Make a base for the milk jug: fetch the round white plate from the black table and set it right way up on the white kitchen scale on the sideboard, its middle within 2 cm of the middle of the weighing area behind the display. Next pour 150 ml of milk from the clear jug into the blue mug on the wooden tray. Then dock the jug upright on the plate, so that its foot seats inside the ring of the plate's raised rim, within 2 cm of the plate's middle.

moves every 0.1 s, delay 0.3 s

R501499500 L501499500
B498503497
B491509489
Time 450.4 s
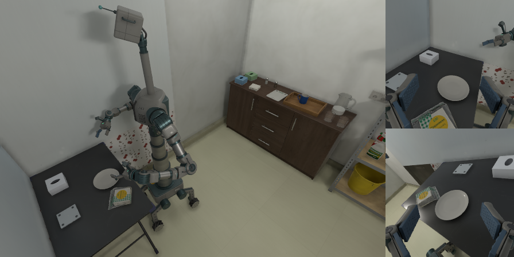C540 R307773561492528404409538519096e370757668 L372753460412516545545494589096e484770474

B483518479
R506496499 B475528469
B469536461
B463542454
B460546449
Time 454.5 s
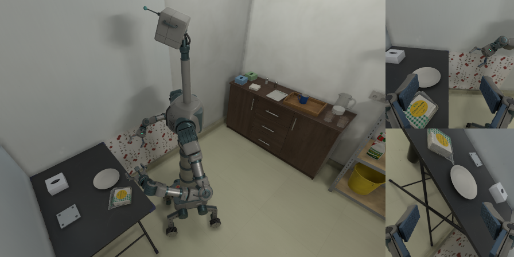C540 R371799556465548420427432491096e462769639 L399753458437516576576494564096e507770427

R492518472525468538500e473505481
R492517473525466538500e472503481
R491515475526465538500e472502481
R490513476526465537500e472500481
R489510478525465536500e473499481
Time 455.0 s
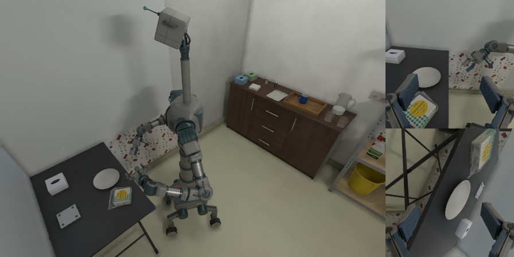C540 R366811540470563428506426433096e448773629 L399753458437516576576494564096e508770428

R488507480525465535500e474497482
R488505482525465533500e475496482
R487503485525467531500e476495483
R486501486524469529500e478494484
R486499488522471527500e480493485
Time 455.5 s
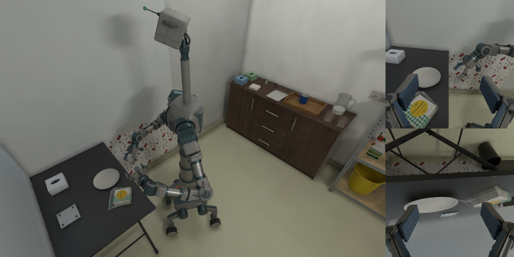C540 R360818528466575443582494444096e433773620 L399753458437516576576494564096e508770428

R486498490521473524500e482493487
R487497492520476522500e484494488
R489496493518479519500e486494490
R490495495515482516500e488494491
R492495496512486513500e491495493
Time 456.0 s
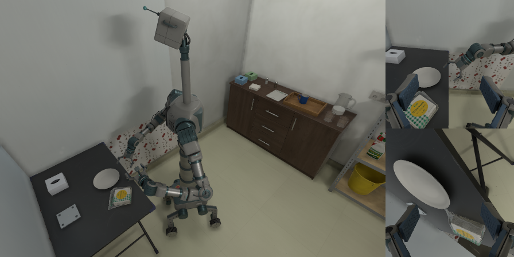C540 R351819521456578456586551505096e421769612 L399754458437516576576493564096e508769428

R494496497510489510500e493496494
R496497499507493507500
R497497500503496504500
hold
R501498501500500500500
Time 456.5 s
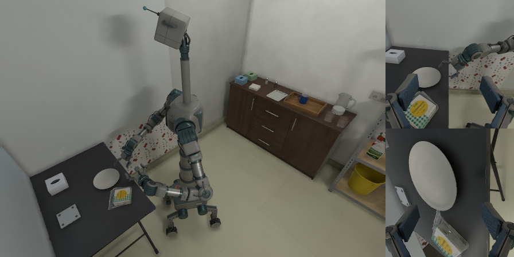C540 R346817518449577462565564542096e415766608 L399753458437516576576494564096e508769428

hold
hold
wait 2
R501498502
R501497502
hold
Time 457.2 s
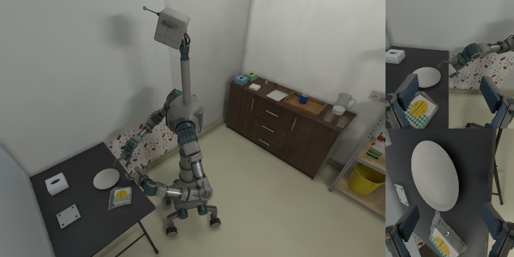C540 R346817518448577463562564545096e414766607 L399754458437516576576493564096e508769428

hold
hold
R498505500500500500475
R495512500500500500460
R493515500500500501460
R493514499500500501460
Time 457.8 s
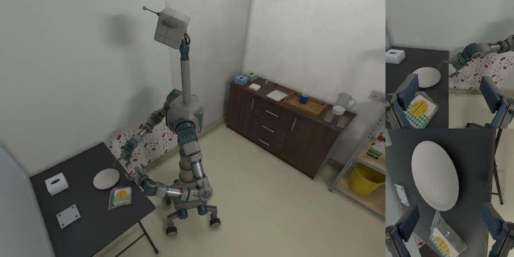C540 R346817518448577462562564545096e414766608 L399753458437516576576493564096e508769428

R494514499500500500460
R494513499500500500476
R493511497
R492510496
R492509495
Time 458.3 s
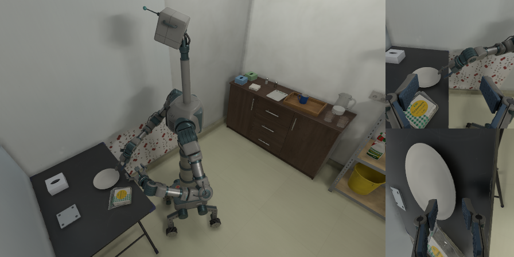C540 R342826517448577463562564545027e414767602 L399753458437516576576493564096e508769428

R493507494
R493504494
R493501495
R495501498
R498501499
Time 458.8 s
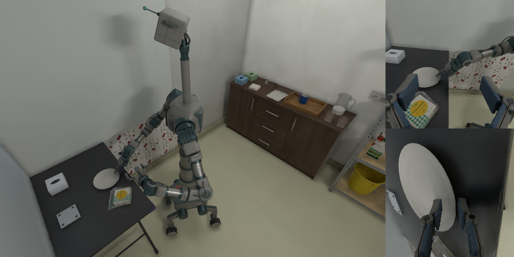C540 R337831515448577463562564545026e412767597 L399754458437516576576493564096e508769428

hold
hold
R500500501500500500474
hold
hold
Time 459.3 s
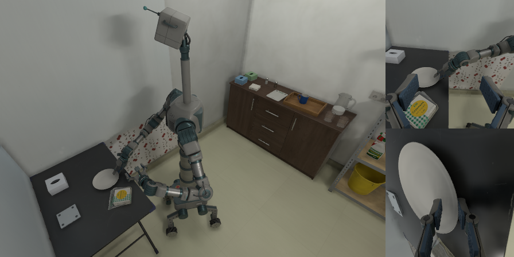C540 R335831513448577463562564545026e411766594 L399753458437516576576494564096e508769428

hold
hold
hold
R501499502 L498497503
R499491500501500499500 L485491510498500499500
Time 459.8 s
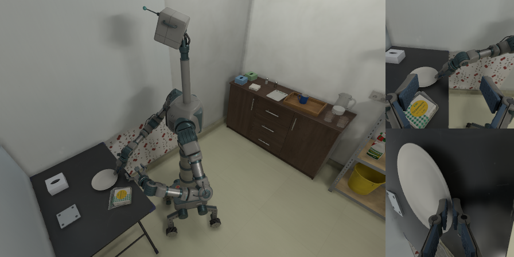C540 R335831513447576462562565545007e411766594 L399754458437516576576493564096e508769428

R498481499 L472484518495500497500
R497475499 L466480521494500496500
R498473500 L465480522494500496500
R499465500 L465480522494499497500
R502460502 L466479522494499497500e446493492
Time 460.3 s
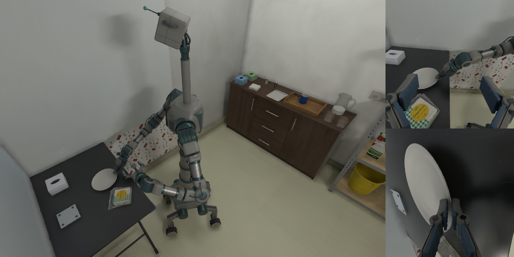C540 R334827512447575462561566544005e410765595 L393750462438520576577494564096e500769423

R505458506499501501500 L467479522494500497500
R506456511498502502500 L466479522495500496500
R509457519498503503500 L466479522495499496500
R511459528498505504500 L466479522494499497500
R514463537497508505500 L466479522494500497500
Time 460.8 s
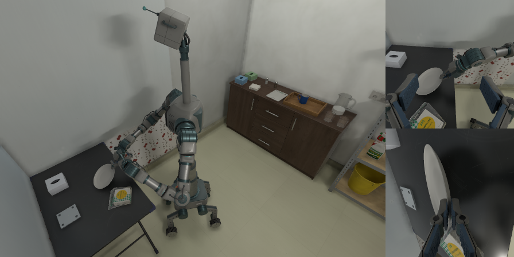C540 R335810513448577464563563545004e406761601 L373741474440532573577496564096e472764417

R515465542496509505500 L466479523494500496500
R516467543497509505500 L466479523494499496500
R516466543497509505500 L465480522494499497500
R516466543497510505500 L465480521494500497500
R516466544497510506500 L466479521495500497500e457472525
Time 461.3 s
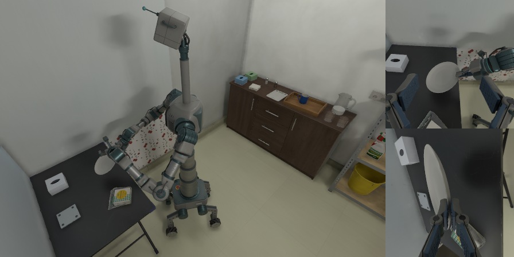C540 R341791529440573468564568535004e411759618 L354731486443544570577497564096e443755422

R516466543497509506500 L466479522495499496500e460471527
R515468540497509505500 L469481520494499497500e465470526
R510479525 L481487513e479479516
R504491508499502502500 Le493492506
hold
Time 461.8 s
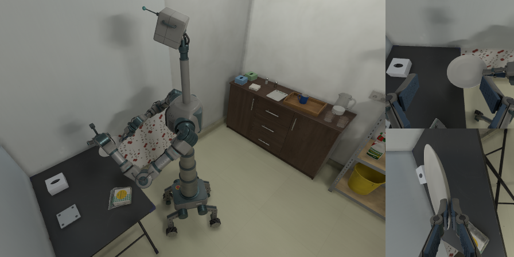C540 R351774552429567477563575521004e420754637 L335721498447555565577499564096e420740434

hold
R502497498500500502500 L502498497500500500500
L502498499
B499499498
B495496492
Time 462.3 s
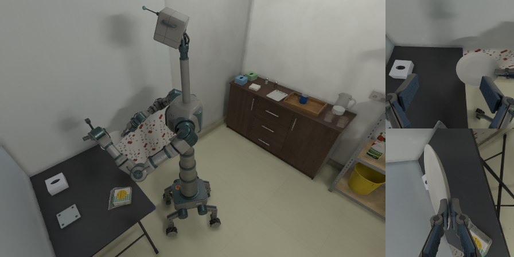C540 R353770558427565480563576517004e422751642 L330718502447557562576500565096e416735438

B489492483
R502497502499500502500 B482487474
R503496504 B476483466
B471479458
B465476450
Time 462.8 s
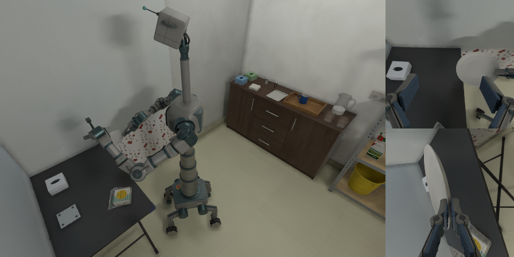C540 R355770562426565482563576516004e427751645 L331719506449557564578500563096e415735442

B460474443
B456471436
B453469431
R503497499 B449467427
B446466423
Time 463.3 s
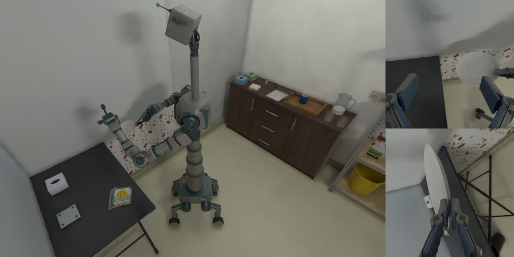C540 R377770598424564494564577504004e463751667 L344719547460558571588500548096e416735469

B444465420
B443464419
B443463418
B443464418
B444465420
